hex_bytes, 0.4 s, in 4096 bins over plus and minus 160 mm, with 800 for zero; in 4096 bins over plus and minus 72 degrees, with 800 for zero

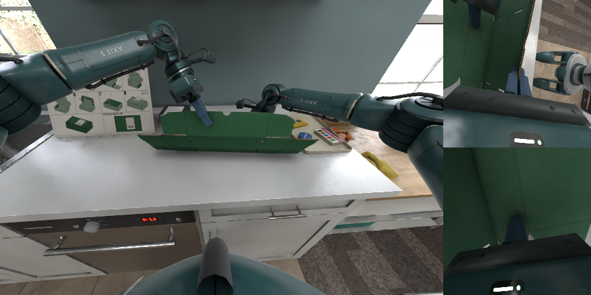R 96 365 482, -33 94 10, 3 -9 100, 0. L -40 209 369, 46 86 -23, -4 -24 -97, 3. Base. Head -2 40. Camera 1298, 0 64 77, 100 0 0

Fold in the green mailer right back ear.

7FC8057E4800800800FED70F9FB9C29107FE89DFFF800800800800800
